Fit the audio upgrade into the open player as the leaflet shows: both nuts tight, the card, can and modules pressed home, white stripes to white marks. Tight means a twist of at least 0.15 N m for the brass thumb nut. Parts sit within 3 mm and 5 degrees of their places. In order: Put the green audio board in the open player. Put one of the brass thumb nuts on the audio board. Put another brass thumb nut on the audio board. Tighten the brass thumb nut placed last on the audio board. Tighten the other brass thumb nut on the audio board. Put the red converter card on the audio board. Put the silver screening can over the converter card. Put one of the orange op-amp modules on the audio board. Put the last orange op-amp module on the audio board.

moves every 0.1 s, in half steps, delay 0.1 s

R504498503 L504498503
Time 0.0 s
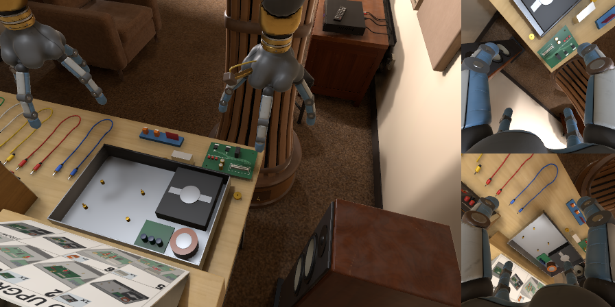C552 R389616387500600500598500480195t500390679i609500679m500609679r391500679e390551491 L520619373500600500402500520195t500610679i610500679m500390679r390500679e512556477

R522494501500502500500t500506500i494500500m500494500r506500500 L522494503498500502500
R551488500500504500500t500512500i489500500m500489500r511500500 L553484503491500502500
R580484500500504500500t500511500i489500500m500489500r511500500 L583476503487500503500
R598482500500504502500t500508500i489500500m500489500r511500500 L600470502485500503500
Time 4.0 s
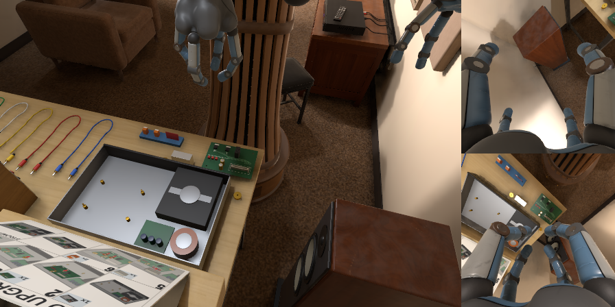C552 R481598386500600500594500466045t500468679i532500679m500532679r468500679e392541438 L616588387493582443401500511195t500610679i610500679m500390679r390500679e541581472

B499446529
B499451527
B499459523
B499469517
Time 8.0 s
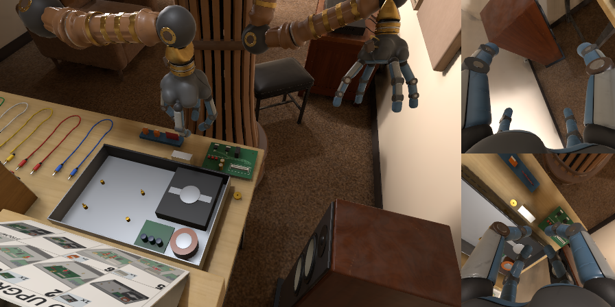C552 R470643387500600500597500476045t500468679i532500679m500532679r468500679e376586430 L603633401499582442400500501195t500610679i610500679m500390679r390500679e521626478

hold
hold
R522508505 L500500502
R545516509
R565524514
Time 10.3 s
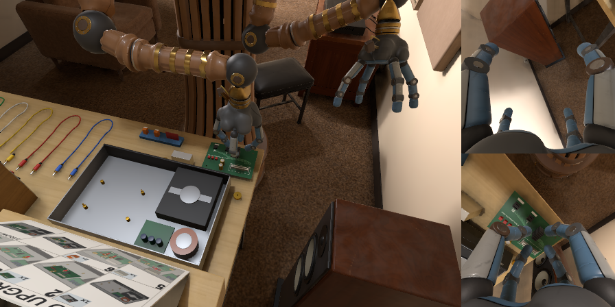C552 R504673393500600500597500476045t500468679i532500679m500532679r468500679e406596427 L603633401499582442400500501195t500610679i610500679m500390679r390500679e521626478

hold
hold
hold
R500514502
R500528502
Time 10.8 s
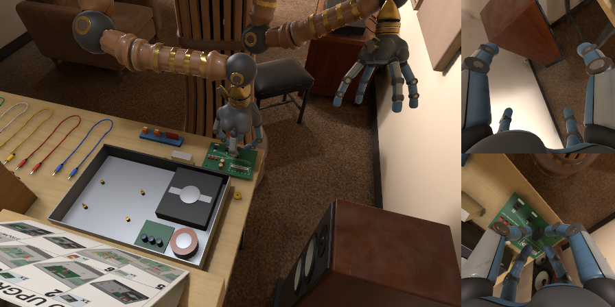C552 R504674393500600500597500476045t500468679i532500679m500532679r468500679e406596427 L603633401499582442400500501195t500610679i610500679m500390679r390500679e521626478

R500532502
R498524502
R498514502
hold
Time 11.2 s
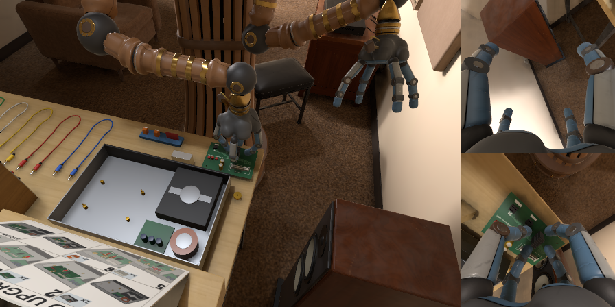C552 R504680393500600500597500476045t500468679i532500679m500532679r468500679e407598429 L603633401499582442400500501195t500610679i610500679m500390679r390500679e521626478

hold
hold
Rt500505500i495500500m500495500r505500500
hold
Rt500505500i495500500m500495500r505500500
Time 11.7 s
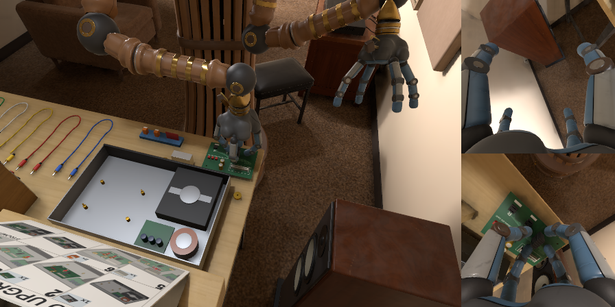C552 R504680393500600500597500476038t500472679i529500679m500529679r471500679e407598429 L603633401499582442400500501195t500610679i610500679m500390679r390500679e521626478

Rt500505500i495500500m500495500r505500500
Rt500505500i495500500m500495500r505500500
Rt500505500i495500500m500494500r506500500
Rt500505500i494500500m500494500r506500500
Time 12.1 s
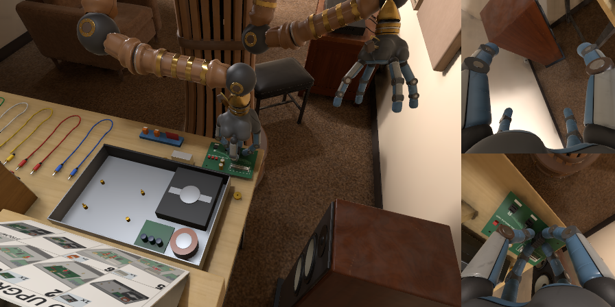C552 R504680393500600500597500476026t500478679i524500679m500523679r476500679e407598429 L603633401499582442400500501195t500610679i610500679m500390679r390500679e521626478

Rt500505500i499500500m500494500r501500500
Rt500505500m500494500r500500499
Rt500505500m500494500
Rt500505500i499500499m500494499
